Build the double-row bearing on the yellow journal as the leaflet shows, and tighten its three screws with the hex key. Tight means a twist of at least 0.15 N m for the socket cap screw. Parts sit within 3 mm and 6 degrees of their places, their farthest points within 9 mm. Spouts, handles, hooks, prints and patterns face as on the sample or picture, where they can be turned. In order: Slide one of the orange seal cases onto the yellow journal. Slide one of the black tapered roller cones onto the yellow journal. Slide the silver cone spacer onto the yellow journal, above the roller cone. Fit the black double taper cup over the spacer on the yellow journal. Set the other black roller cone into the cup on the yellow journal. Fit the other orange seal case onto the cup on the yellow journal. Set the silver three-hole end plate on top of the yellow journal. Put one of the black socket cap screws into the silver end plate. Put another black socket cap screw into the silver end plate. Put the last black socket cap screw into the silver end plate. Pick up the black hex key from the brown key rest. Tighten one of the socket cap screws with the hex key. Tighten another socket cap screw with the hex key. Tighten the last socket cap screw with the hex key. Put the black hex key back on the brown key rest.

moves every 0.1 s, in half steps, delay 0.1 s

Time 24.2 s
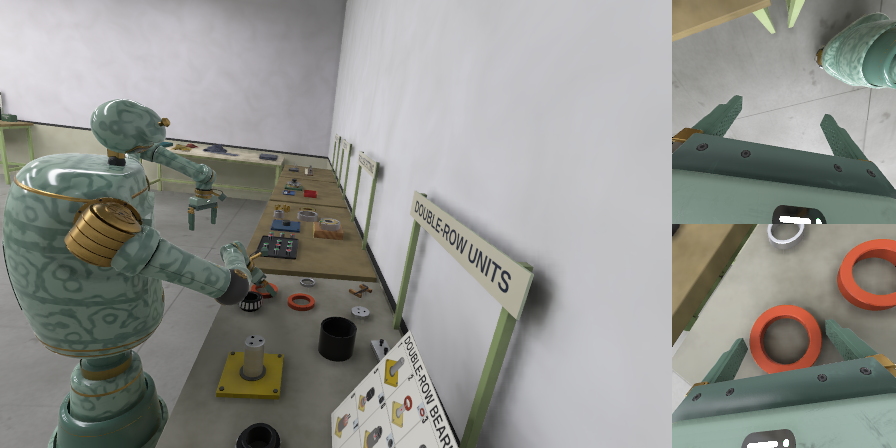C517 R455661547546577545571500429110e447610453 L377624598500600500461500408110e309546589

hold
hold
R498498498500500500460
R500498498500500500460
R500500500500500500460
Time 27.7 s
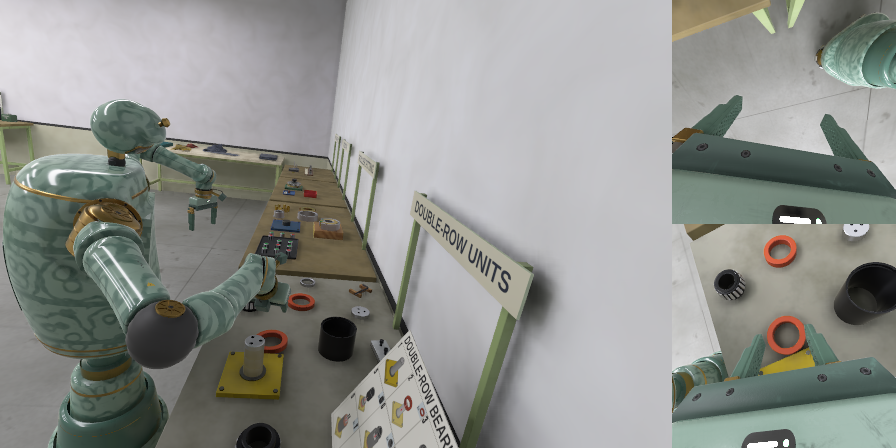C517 R474627460509576564599499486047e448577356 L377624598500600500461500408110e309546589

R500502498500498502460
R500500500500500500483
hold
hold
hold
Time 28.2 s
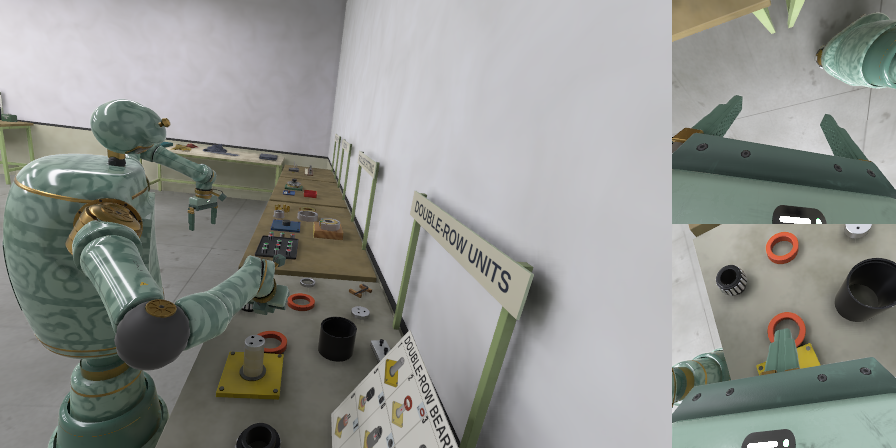C517 R474627459509576564599500487000e448577355 L377624598500600500461500408110e309546589

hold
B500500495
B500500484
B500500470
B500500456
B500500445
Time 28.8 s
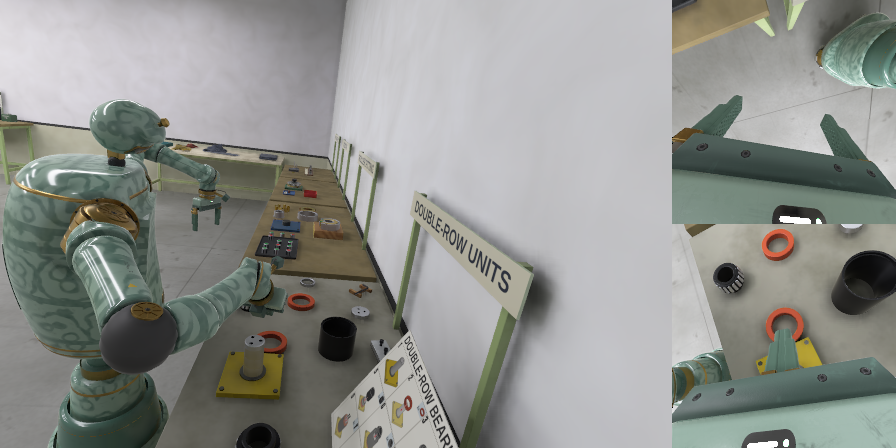C517 R474627453512577563598500481000e439577349 L385624596500600500456500410110e319546592

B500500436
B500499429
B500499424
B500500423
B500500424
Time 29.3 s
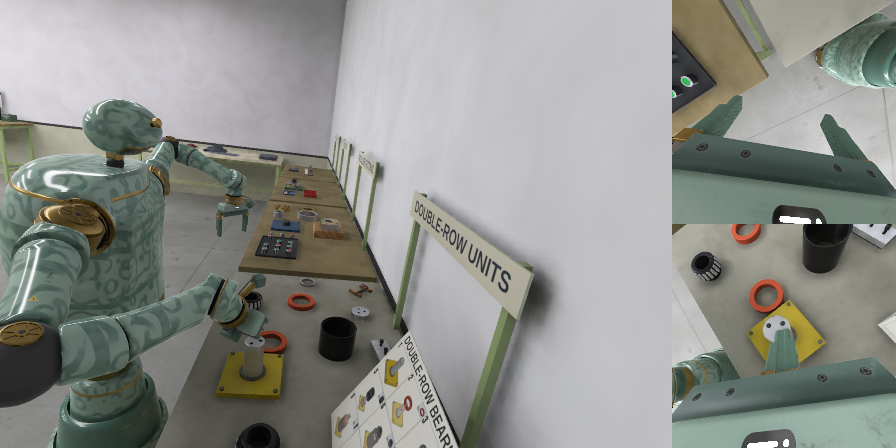C517 R468627424528576558590500457000e408577331 L418624585500600500435500424110e354546598

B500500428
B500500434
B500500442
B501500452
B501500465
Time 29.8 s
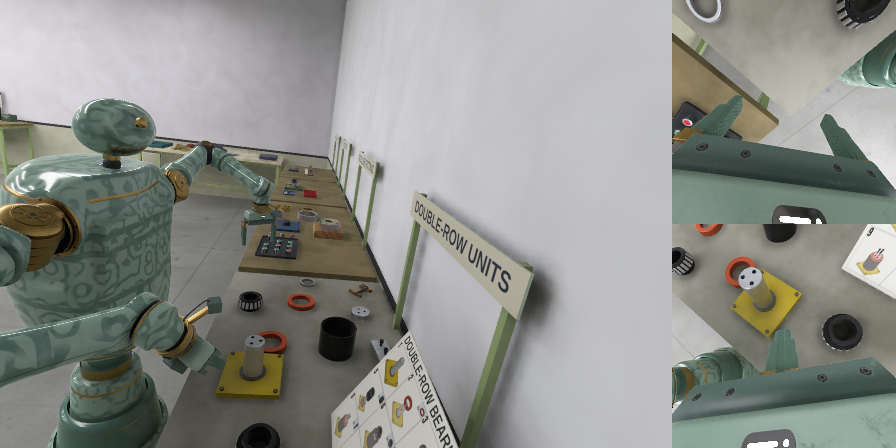C517 R455627398541576550577500437000e377577323 L446624567500600500418500442110e386546595

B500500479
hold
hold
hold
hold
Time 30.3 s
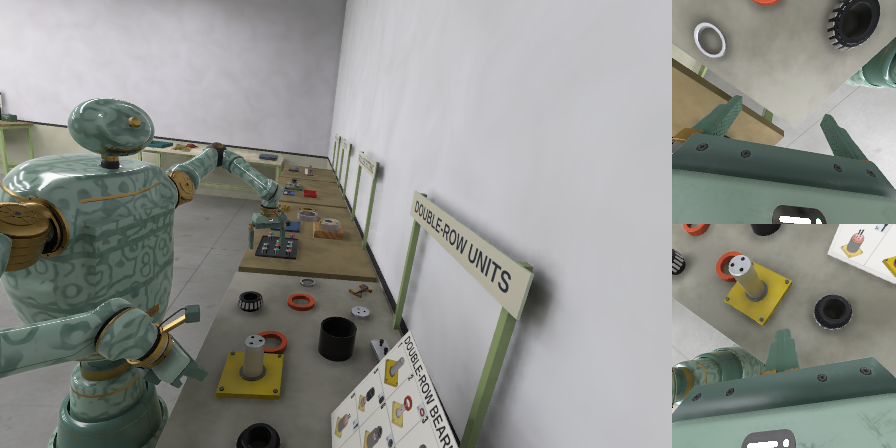C517 R452627394544576548574500433000e372577323 L451624562500600500416500447110e390546594

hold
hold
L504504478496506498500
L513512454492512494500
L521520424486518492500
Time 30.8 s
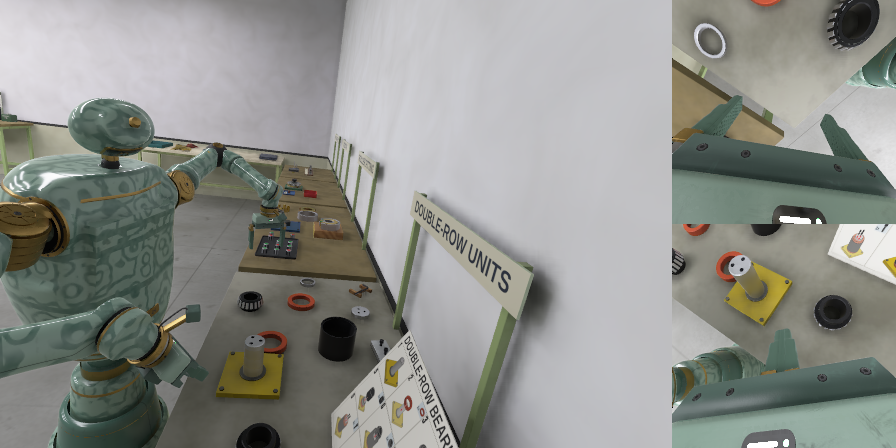C517 R452627394543576548574500433000e372577323 L452625559501600498414500449110e392549594

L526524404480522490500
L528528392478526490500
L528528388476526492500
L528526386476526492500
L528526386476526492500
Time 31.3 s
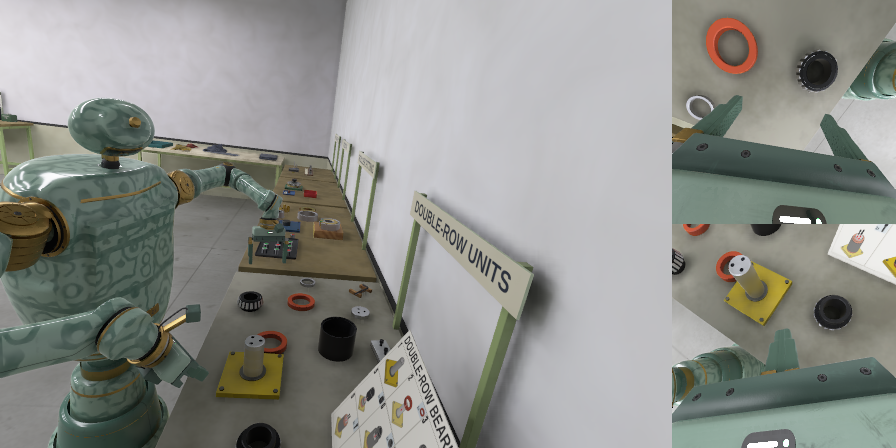C517 R452627394543577547574500433000e372577323 L459632533506598480405499468110e405574593

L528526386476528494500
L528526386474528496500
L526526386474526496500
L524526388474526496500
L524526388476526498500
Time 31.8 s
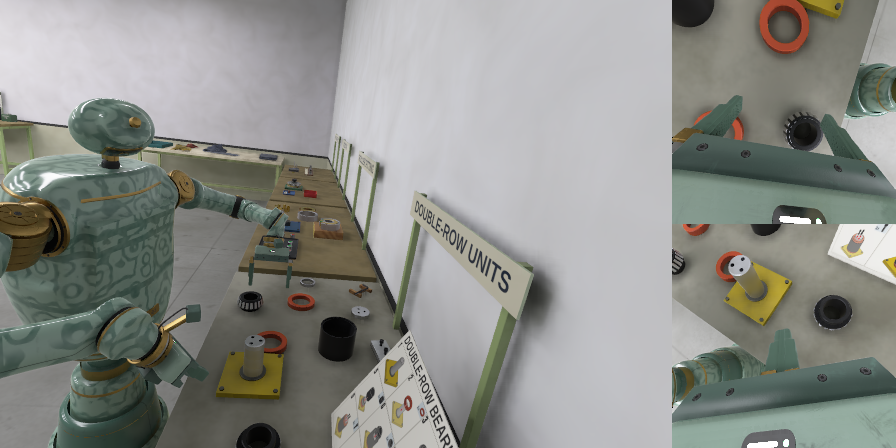C517 R452627394543577547574500433000e372577323 L466639503503591458400500493110e419600579

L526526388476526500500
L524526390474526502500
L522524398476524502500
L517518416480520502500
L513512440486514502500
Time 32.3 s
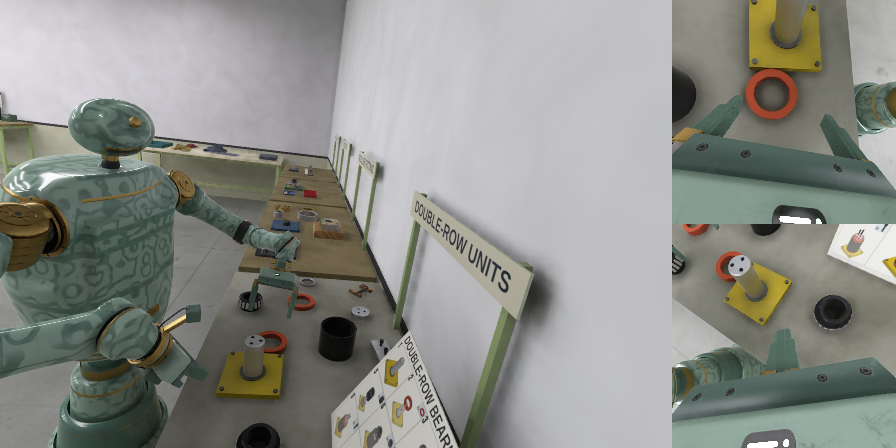C517 R452627394543577547574500433000e372577323 L472645474489580440402500517110e430615558

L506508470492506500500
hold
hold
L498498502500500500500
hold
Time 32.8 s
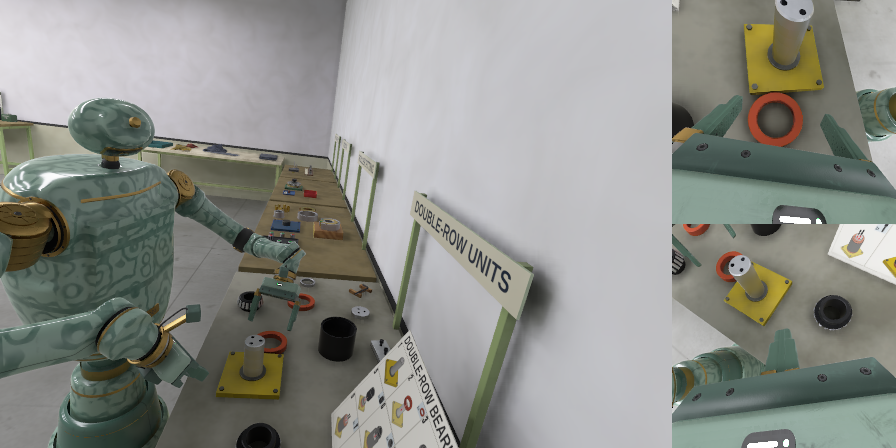C517 R452627394543577548574500433000e372577323 L473647468486577437402500522110e431616555

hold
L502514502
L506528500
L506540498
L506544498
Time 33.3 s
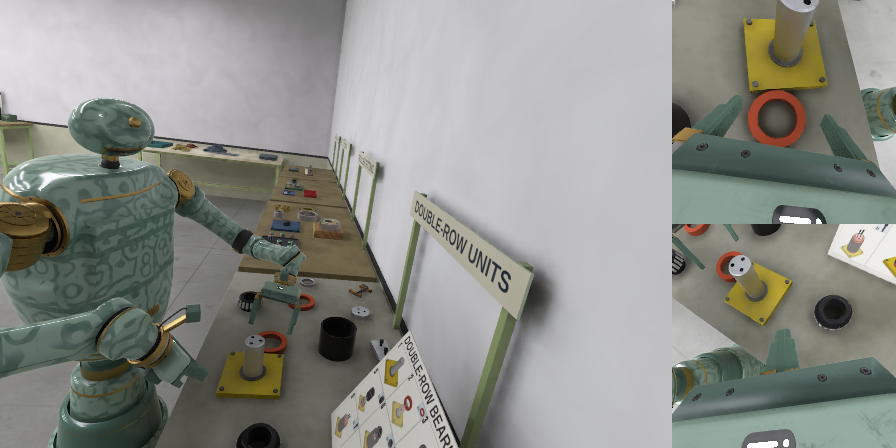C517 R452627394543577548574500433000e372577323 L474652468486577437402500522110e430618553

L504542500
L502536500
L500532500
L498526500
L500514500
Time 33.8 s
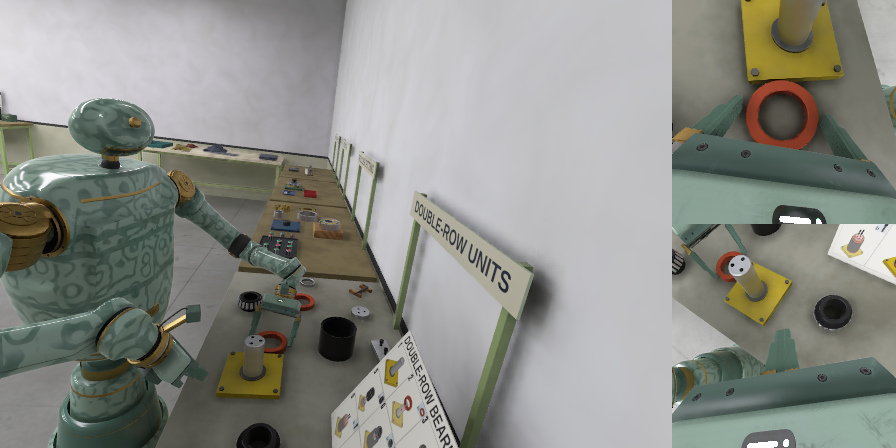C517 R452627394543577548574500433000e372577323 L474661468486577437402500522110e428622551

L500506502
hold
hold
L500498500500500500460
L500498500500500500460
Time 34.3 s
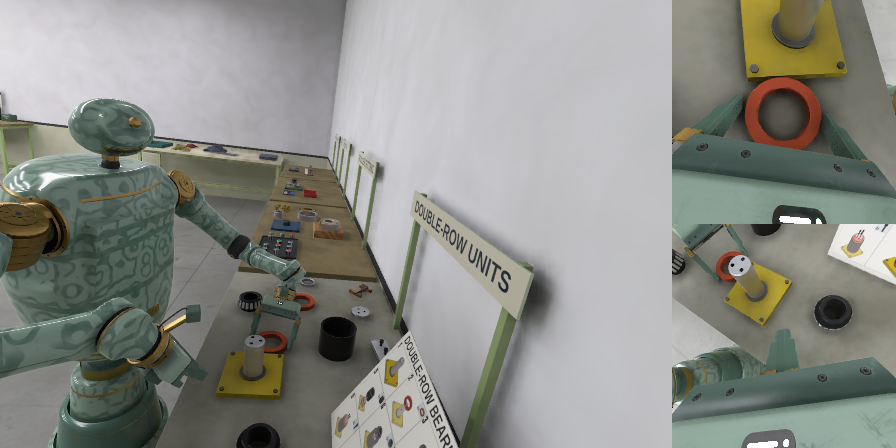C517 R452627394543577548574500433000e372577323 L475662468486577437402500522101e427622551

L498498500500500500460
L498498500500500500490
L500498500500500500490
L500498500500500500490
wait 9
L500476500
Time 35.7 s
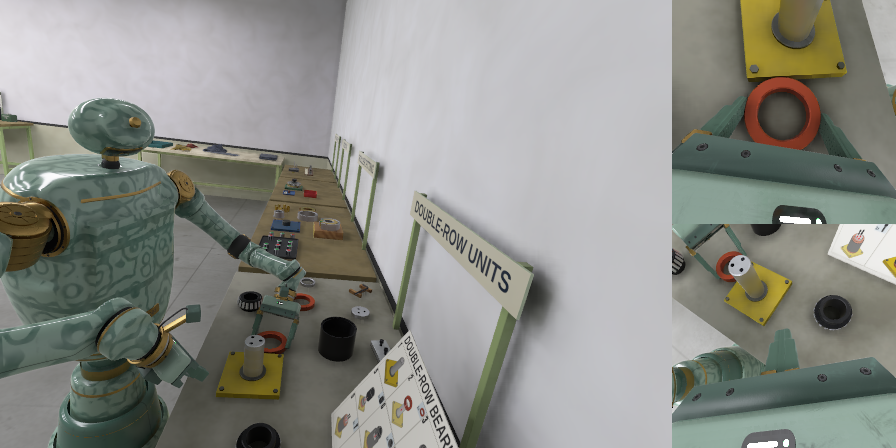C517 R452627394543577548574500433000e372577323 L475662468486577437402500522099e428622551

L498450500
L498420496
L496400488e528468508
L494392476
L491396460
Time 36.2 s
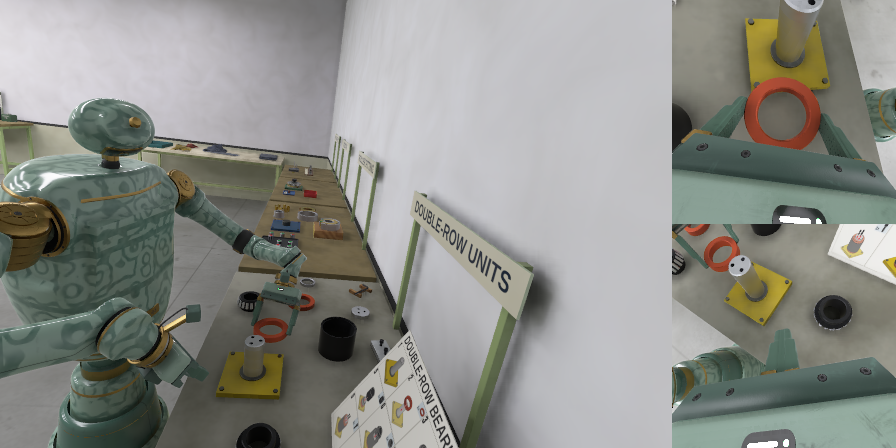C517 R452627394543576548574500433000e372577323 L474644467486577437402500522099e434615553

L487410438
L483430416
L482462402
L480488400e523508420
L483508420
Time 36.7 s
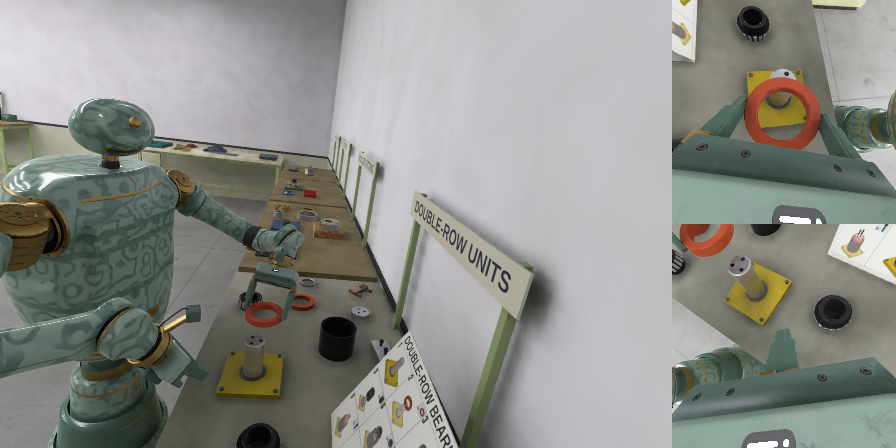C517 R452627394543577548574500433000e372577323 L471627449486577438402500522099e443609542

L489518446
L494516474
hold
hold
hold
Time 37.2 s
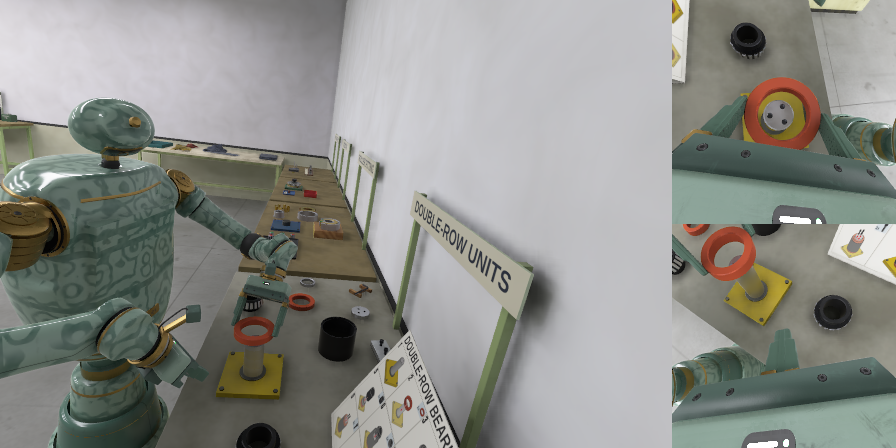C517 R452627394543577548574500433000e372577323 L468630437486577437402500522099e444612532

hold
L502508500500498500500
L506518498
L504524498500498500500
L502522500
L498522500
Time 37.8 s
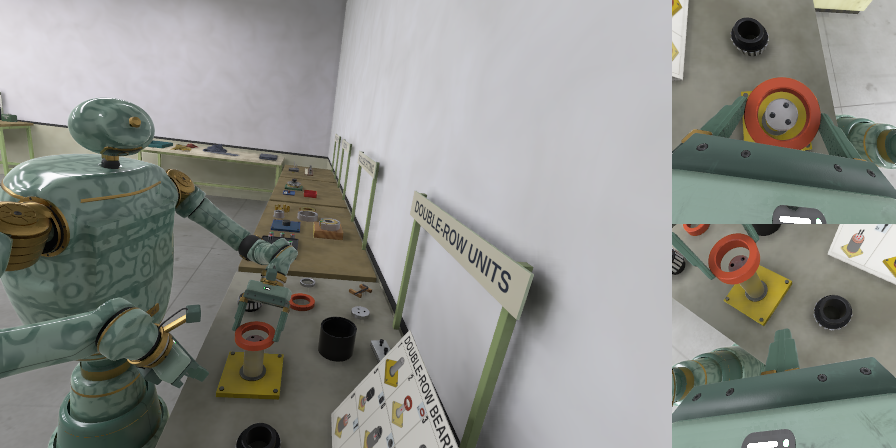C517 R452627394543577548574500433000e372577323 L469635436487577437402500521099e443614532

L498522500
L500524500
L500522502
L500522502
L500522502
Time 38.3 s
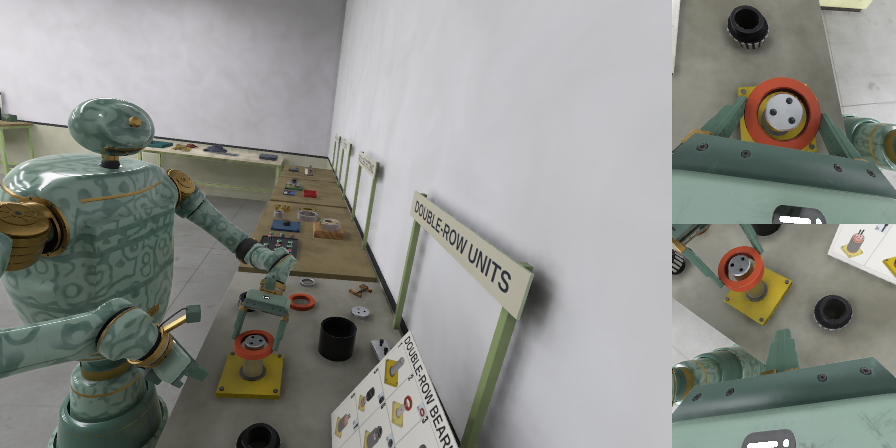C517 R452627394543577548574500433000e372577323 L469641436487577437402500521099e440617531

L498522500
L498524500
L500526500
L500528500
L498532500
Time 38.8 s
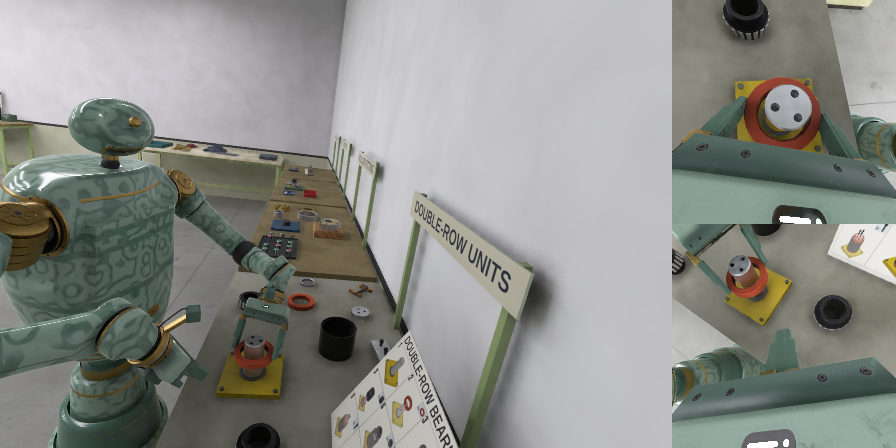C517 R452627394543577548574500433000e372577323 L469648436487577437402500521099e438620531

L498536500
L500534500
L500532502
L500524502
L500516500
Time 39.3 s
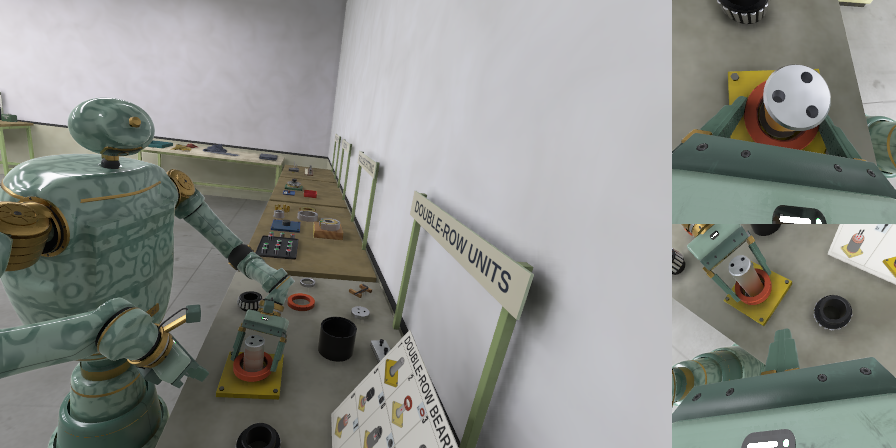C517 R452627394543577548574500433000e372577323 L469657436487577437402500521099e435623530

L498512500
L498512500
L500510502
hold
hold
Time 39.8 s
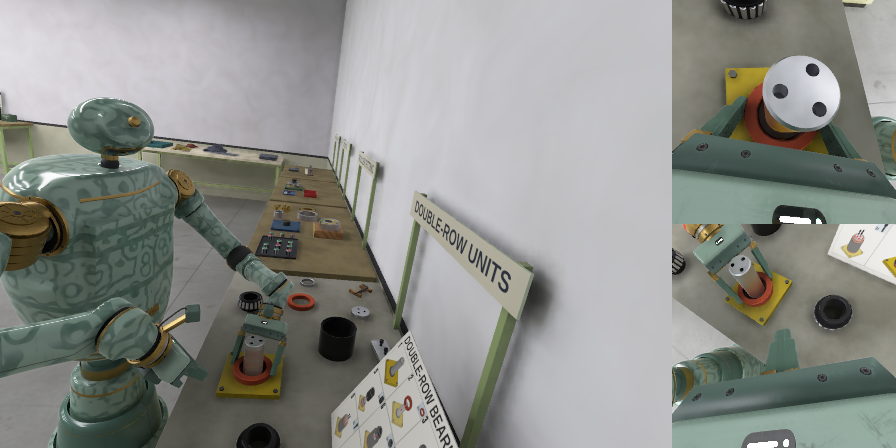C517 R452627394543576548574500433000e372577323 L469659436487576437402500521099e434624529

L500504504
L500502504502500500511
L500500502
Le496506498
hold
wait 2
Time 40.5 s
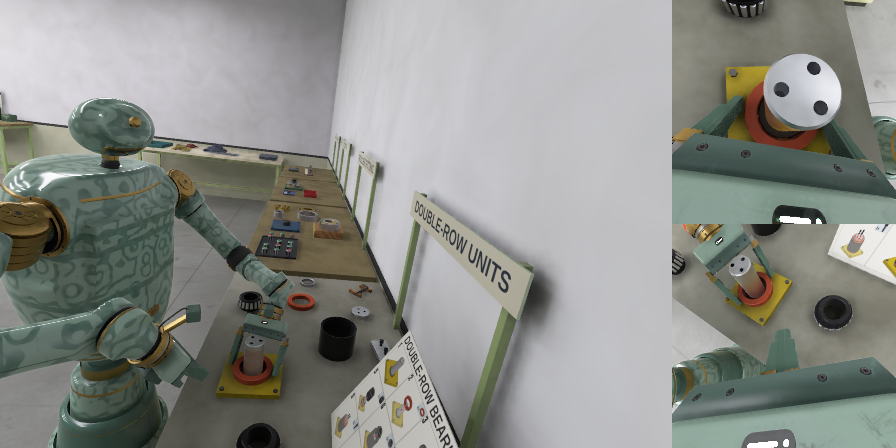C517 R452627394543577548574500433000e372577323 L469659436487577437402500521110e434624529

L500482510
L502464522
L501450544506498498500
L495448564514494498500
L485458586520492496500
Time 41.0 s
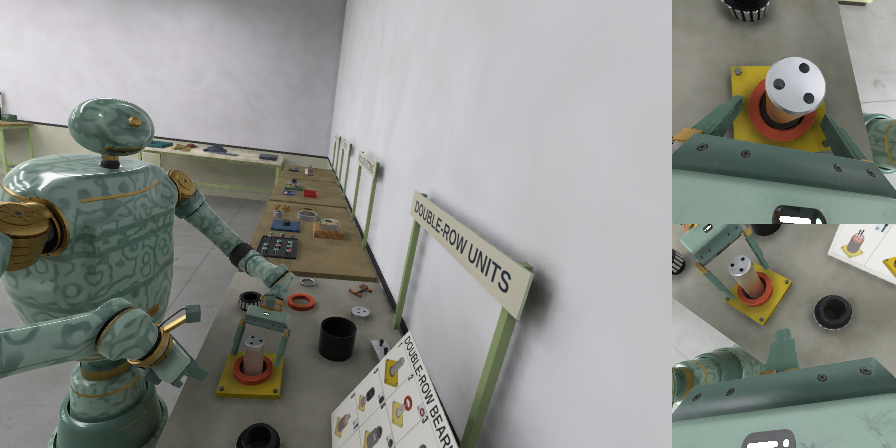C517 R452627394543576548574500433000e372577323 L469651443488579439402500519110e437619537

L476474600524492496500e497470576
L472486606528490496500
L470492608528490496500
L468494607528492498500
L466494607530492498500
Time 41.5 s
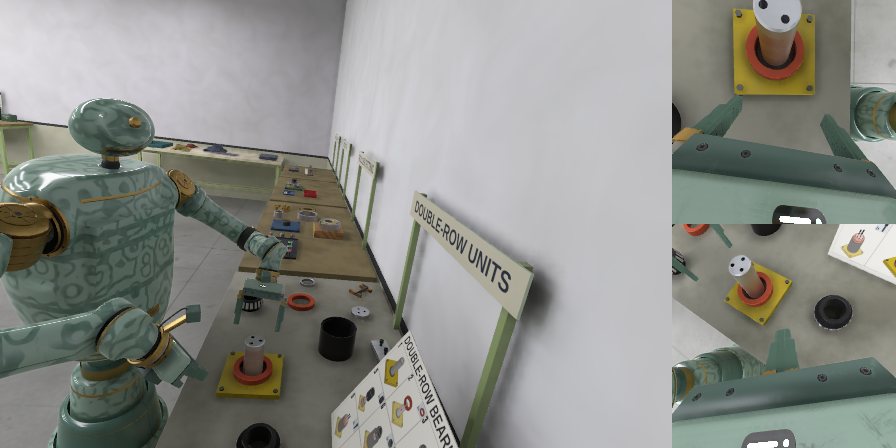C517 R452627394543576548574500433000e372577323 L463646469496590457401501510110e434610558

L466494607530490498500
L466496609528490500500
L466496609528490500500e467454561
L466494607530490500500e465454557
L466492605528490502500e463452553
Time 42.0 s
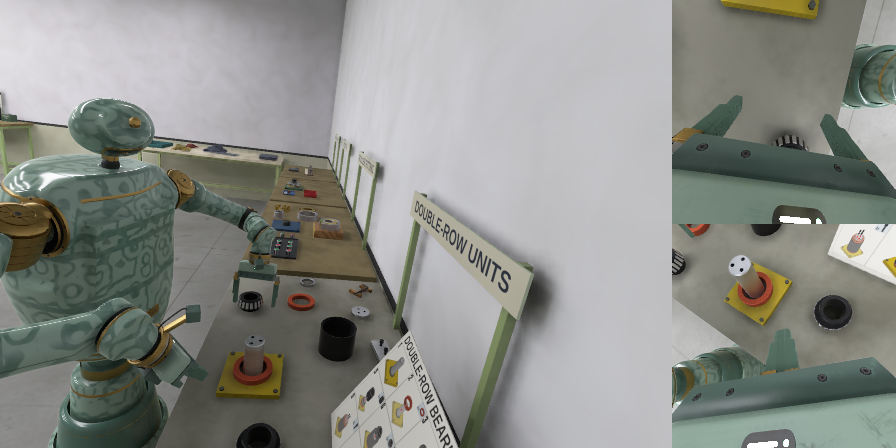C517 R452627394543576548574500433000e372577323 L456644494500598478400501502110e428600572

L468492599526492502500
L475494582522494502500
L483494558516494502500
L490496530
L496498510504500500500
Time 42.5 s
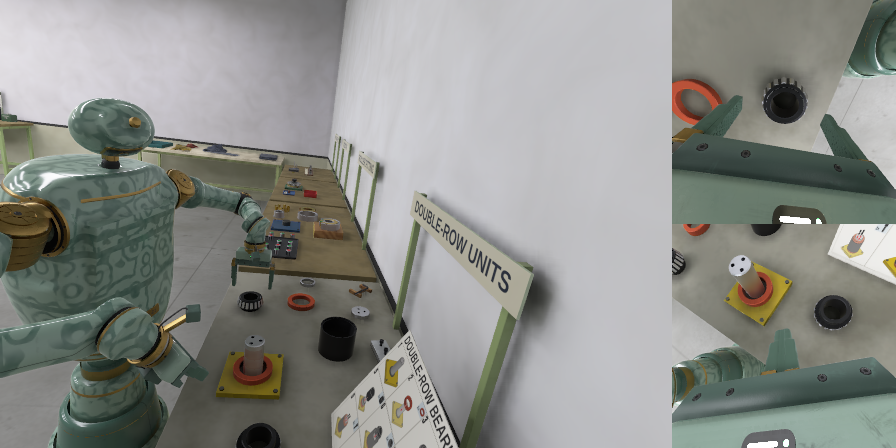C517 R452627394543576548574500433000e372577323 L449642517500600499400500494110e419588584

hold
hold
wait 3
L500502502
hold
hold
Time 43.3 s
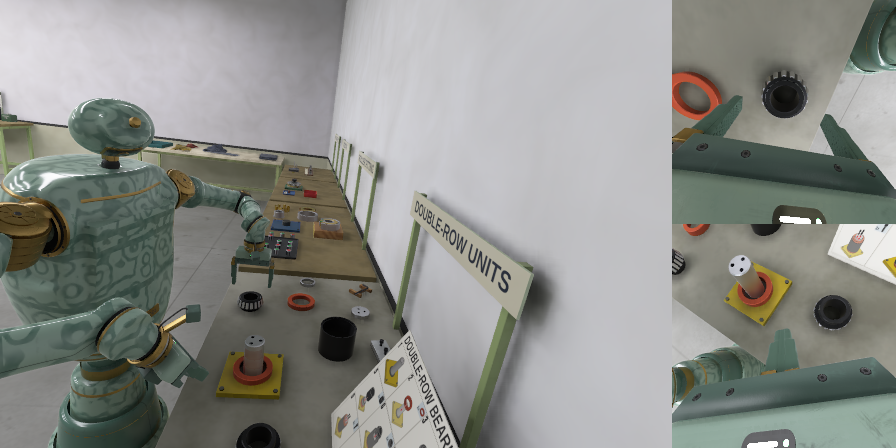C517 R452627394543577548574500433000e372577323 L449642518500600500400500495110e419588584

hold
L498518500
L496538500
L496548502
L498546502
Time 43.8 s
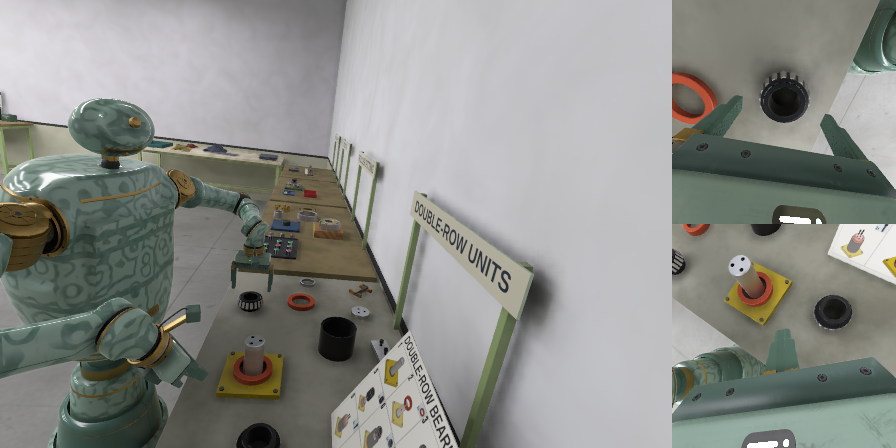C517 R452627394543577548574500433000e372577323 L448649518500600500400500495110e418591584

L498544500
L498540500500498500500
L500538500
L500534500
L498520500
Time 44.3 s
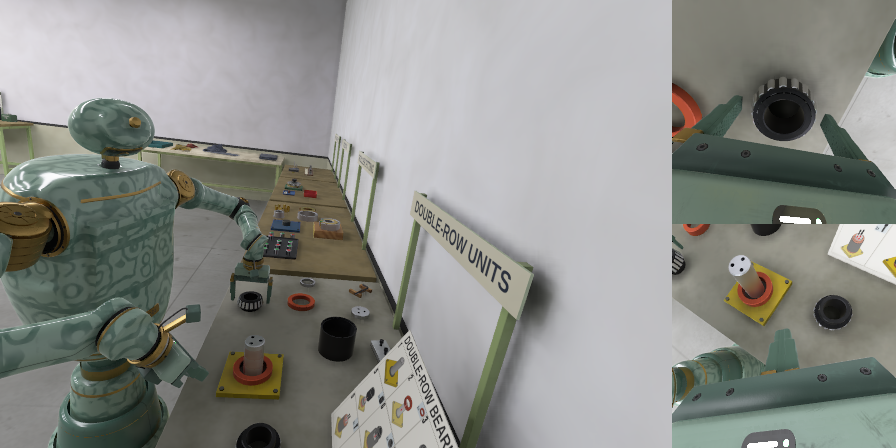C517 R452627394543577548574500433000e372577323 L448660518500600500400500494110e417596583

hold
hold
L500498500500500500460
L500500500500500500460
L500500500500500500460
L500500500500500500490
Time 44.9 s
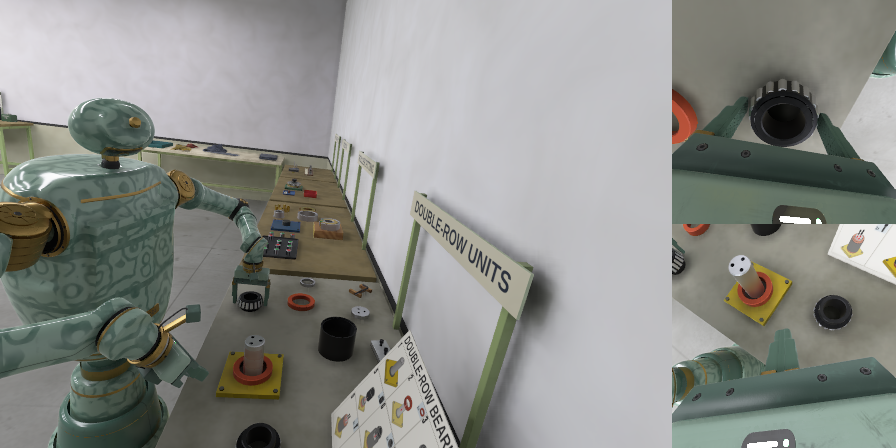C517 R452627394543576548574500433000e372577323 L448661518500600500400500494091e416596583

L500500500500500500490
L500500500500500500490
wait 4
L500478498
L502456494500496500500
L508432470500490498500
L513418444500486500500
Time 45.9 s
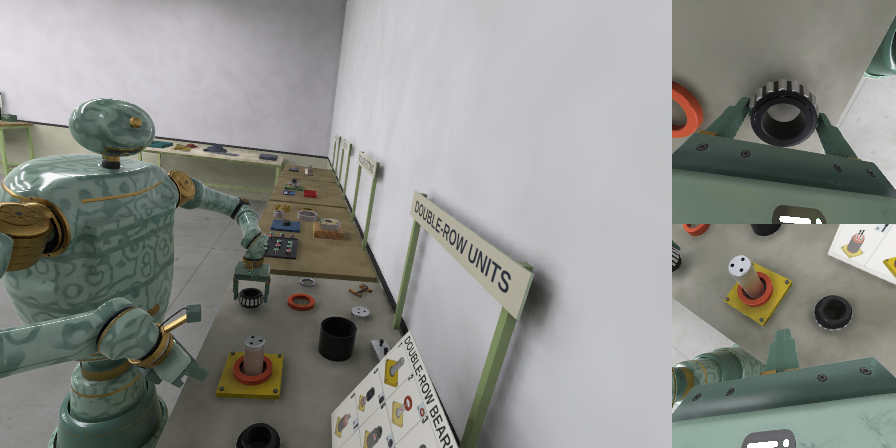C517 R452627394543577547574500433000e372577323 L449653516500600500400500491091e419595582

L521422422500482500500
L525434408500482500500
L528446400500482498500
L528452396498482498500
L526456394498482500500e576486405
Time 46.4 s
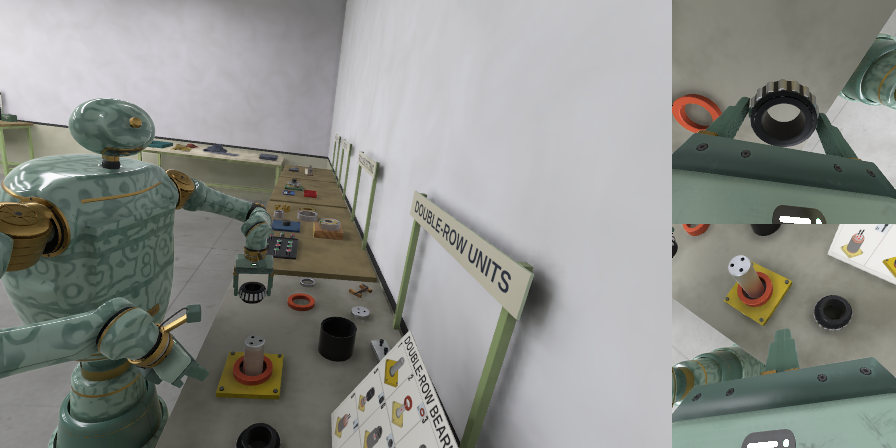C517 R452627394543577547574500433000e372577323 L455638492500600500403500474091e441594563

L526460394498482500500e566484401
L526464394500482500500
L526468394500482500500
L526470392498480498500
L526474392498480498500e528484396
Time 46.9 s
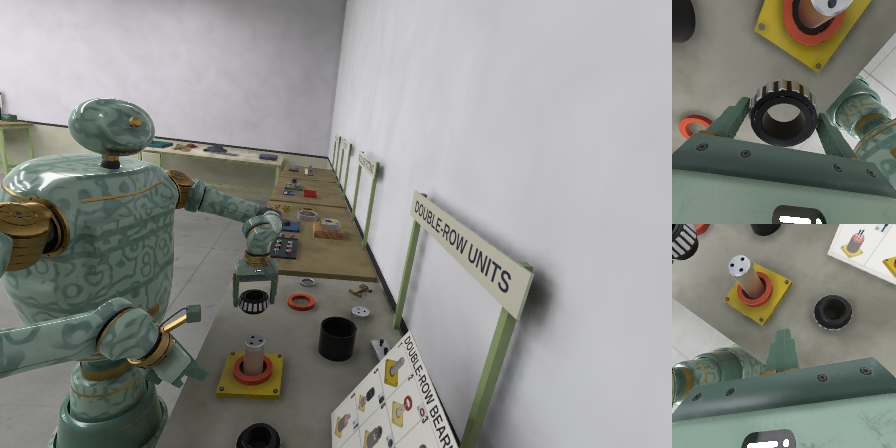C517 R452627394543577547574500433000e372577323 L462630465500600501409500458091e455588535

L526480394498482500500
L526488398498484500500
L521496418498486498500
L513502444498490498500
L506500472
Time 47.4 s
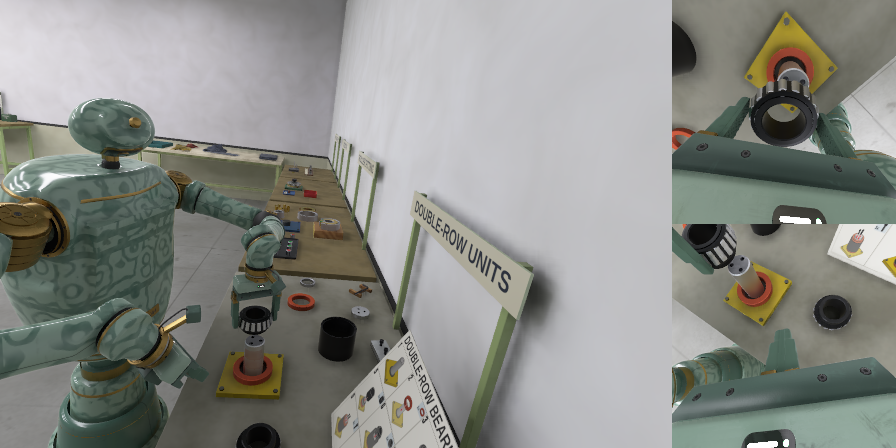C517 R452627393543577548574500433000e372577323 L468629441500600501416501446091e458585512

L502498492498498500500
hold
hold
L504498490500500498500
L506502480500498498500
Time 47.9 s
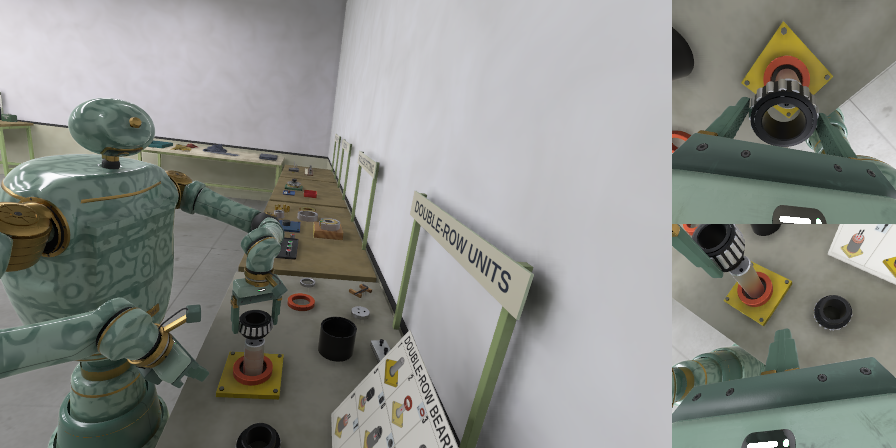C517 R452627394543577548574500433000e372577323 L469630440501600500416501445091e457586510

L504510484500498498500
L502516494
L500518500
L500518500e492524498
L498520500e492526500
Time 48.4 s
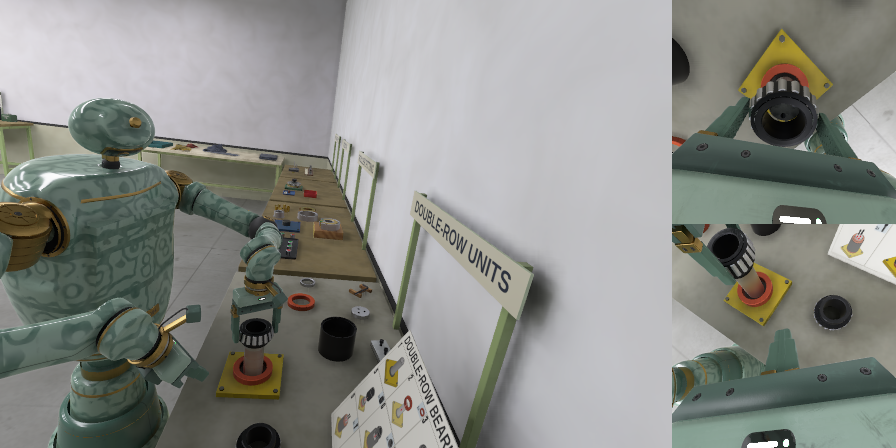C517 R452627394543577548574500433000e372577323 L469634437501600499417501445091e456590508

L500528504e492524500
L500528504e494520502
L500530504e494518502
L500532504
L500532504
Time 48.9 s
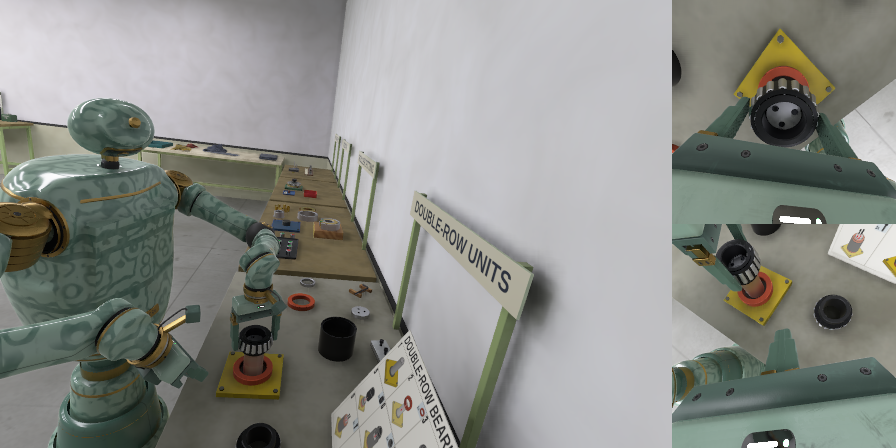C517 R452627393543576548574500433000e372577323 L469639437502600499417501445091e455594508

L500532504
L500534504
L500540504
L500544504
L502544504
